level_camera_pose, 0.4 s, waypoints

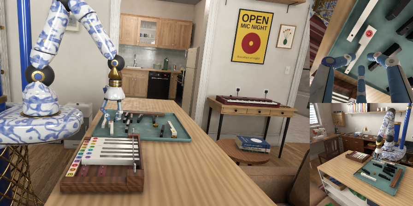R -167 287 903, 0 100 -1, 98 0 20, 30, tips 0 -23 146, 20 12 146, -19 11 146. Base. Camera 1209, 2 22 98, 100 -8 0
R458572476500600499598500520030t500500500i500500500m500500500 B500500500

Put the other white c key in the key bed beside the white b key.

R458581475501600500598499519030m501500500
